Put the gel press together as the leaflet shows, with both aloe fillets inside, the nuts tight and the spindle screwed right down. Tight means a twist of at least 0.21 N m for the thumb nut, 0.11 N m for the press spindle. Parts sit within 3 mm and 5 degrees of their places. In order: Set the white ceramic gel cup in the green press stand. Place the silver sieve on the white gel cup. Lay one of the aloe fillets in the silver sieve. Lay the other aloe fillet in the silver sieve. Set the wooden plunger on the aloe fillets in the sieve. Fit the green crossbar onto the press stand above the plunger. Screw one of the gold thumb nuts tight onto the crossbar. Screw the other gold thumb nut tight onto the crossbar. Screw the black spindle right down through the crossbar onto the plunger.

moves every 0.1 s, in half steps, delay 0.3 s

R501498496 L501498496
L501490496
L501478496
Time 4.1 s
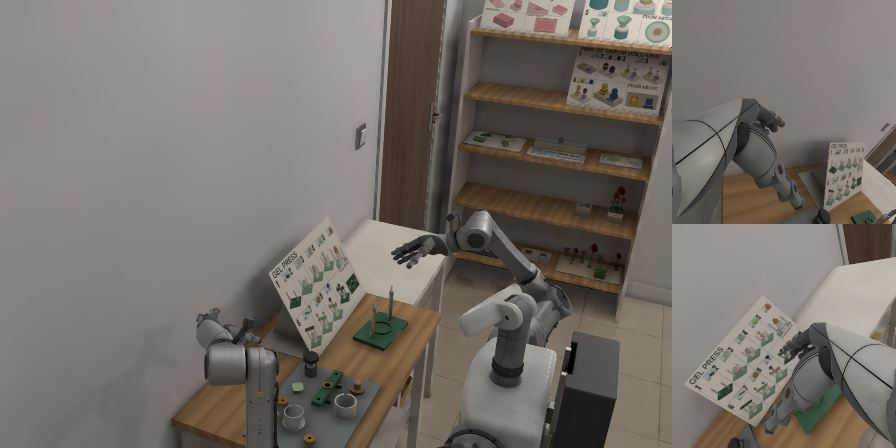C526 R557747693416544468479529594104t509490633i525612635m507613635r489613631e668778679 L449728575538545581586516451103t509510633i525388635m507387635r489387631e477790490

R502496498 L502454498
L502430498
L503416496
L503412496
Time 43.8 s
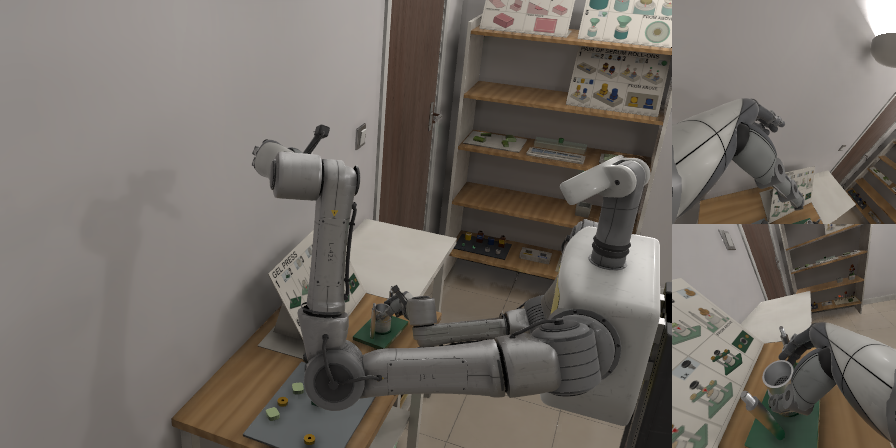C526 R546793693434564539551500586057t513514634i526588635m507587636r489543571e652760638 L485623564539545580585516450103t509510633i525388635m507387635r489387631e506688483

R544456472e536498499
R535466479e527498498
R520480487e512498498
Re502500500
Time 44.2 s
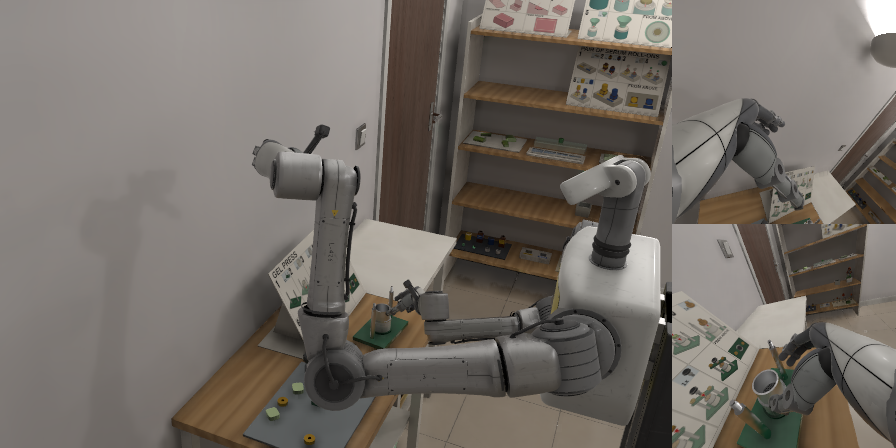C526 R554785688434564539551500586057t513514634i526587635m507587636r489543571e661760638 L485623564539545580585516450103t509510633i525388635m507387635r489387631e506688483

R502496498
hold
hold
Rt500499500i500501500m500499499
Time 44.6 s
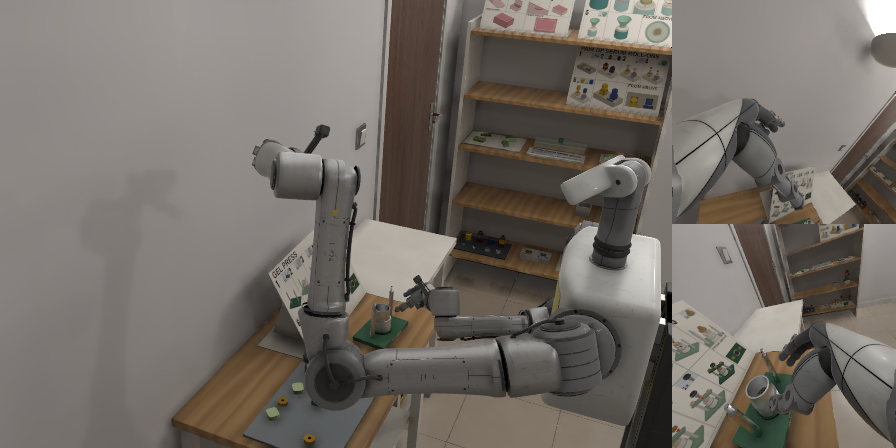C526 R559780685434564539551500586057t513514634i526587635m507587636r489543571e665760638 L485623564539545580585516450103t509510633i525388635m507387635r489387631e506688483

Rt499494501i498508502m499488495
Rt498486501i495517501m498471479
Rt497480499i494520499m499464459
Rt497482498i493516497m501475454
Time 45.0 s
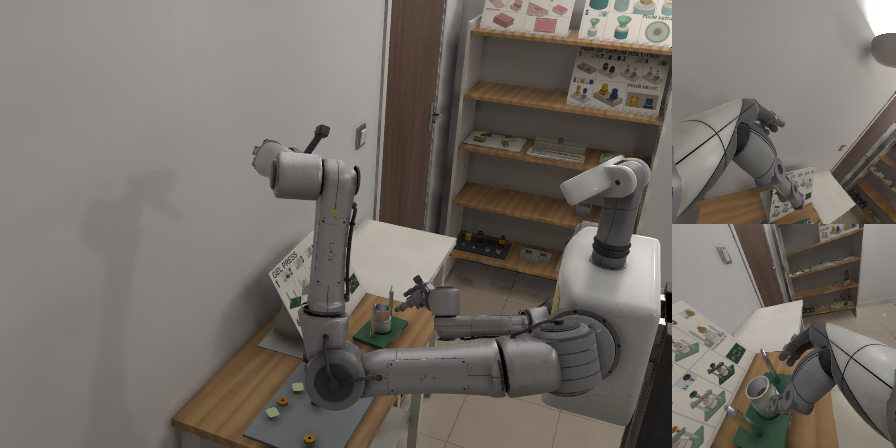C526 R559780685434564539551500586057t513514634i526588635m507586635r489543571e665760638 L485623564539545580585516450103t509510633i525388635m507387635r489387631e506688483

Rm501489468
Ri497504499m501497486
Rm500499495
hold
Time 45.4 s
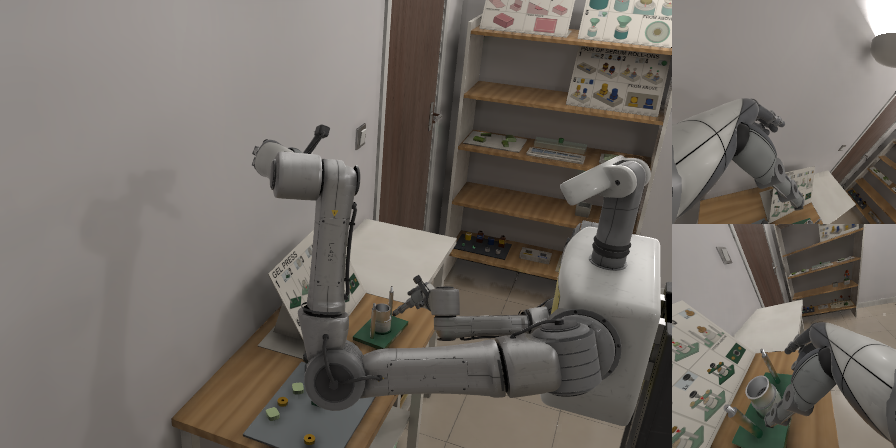C526 R559780685434564539551500586070t509493634i518610635m506549589r489543571e665760638 L485623564539545580585516450103t509510633i525388635m507387635r489387631e506688483

hold
R493500491t501506501i500497501
R484502482500496498500t502509501i500493501
R468504467499490496500t502512501i500490501
R456506455497486494500t502511500i500490500e462504499
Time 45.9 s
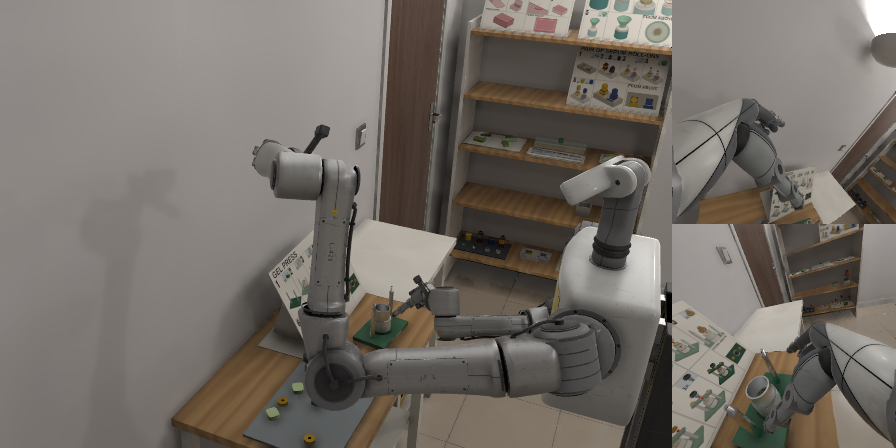C526 R559780685434564539551500586074t509490633i516612634m506547581r489543571e665760638 L485623564539545580585516450103t509510633i525388635m507387635r489387631e506688483

R439510443495484491500t502510500i500490500e450504499
R428510434493480489500t502510500i500490500e438506495
R423510427493478489500t502510500i500489500e432506493
R422506424495476489500t502510500i500489500e431504490
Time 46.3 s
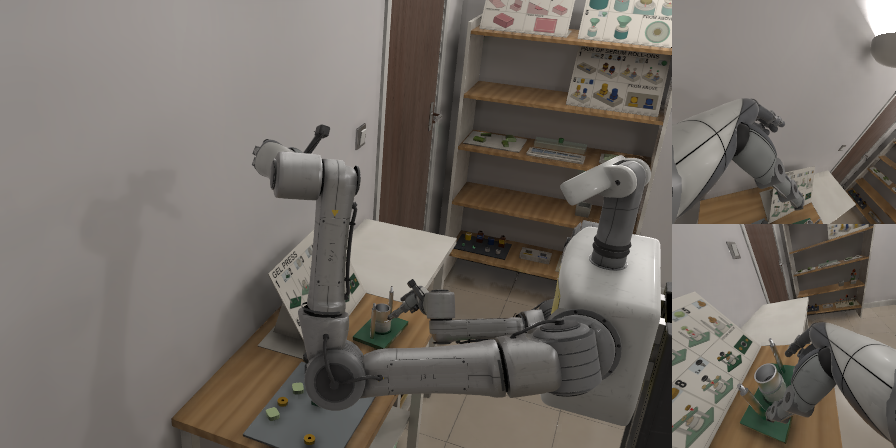C526 R553781679434567535546500589056t511503634i516602636m506547581r489543571e660761637 L485623564539545580585516450103t509510633i525388635m507387635r489387631e506688483

R422502424496476487500t500499500i500499500e427502490
R422500424496478487500t500503500i500495500m500500499r500500499e423498487
R422498424496478487500t500498500i500499500m501500500r500501500e419494487
R420498424496476487500t501502500i500495500r500501500e419492485
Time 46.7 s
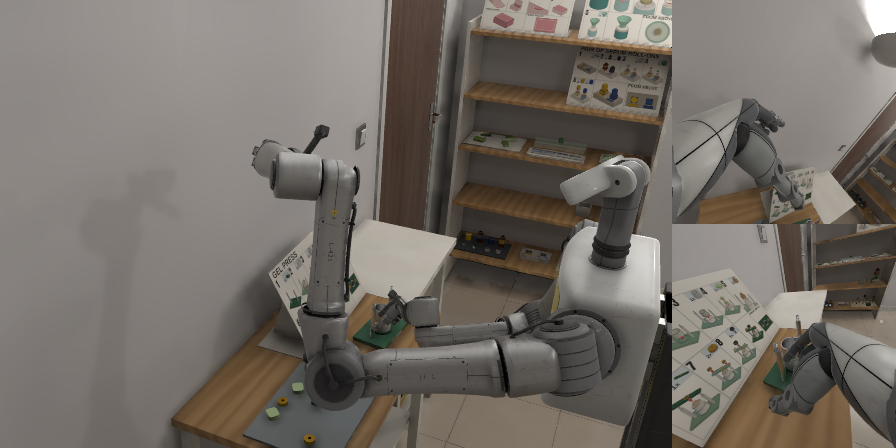C526 R537784664435573523533500595037t513515634i517588635m506547580r489543571e647762635 L485623564539545580585516450103t509510633i525388635m507387635r489387631e506688483

R420498424498476488500t501502500i500497500r500500501e418490482
R421496426498478488500e416486478
R422496424498478488500t501503500m499500500e416482476
R423500427498476488500t499500500i500498500e419480475
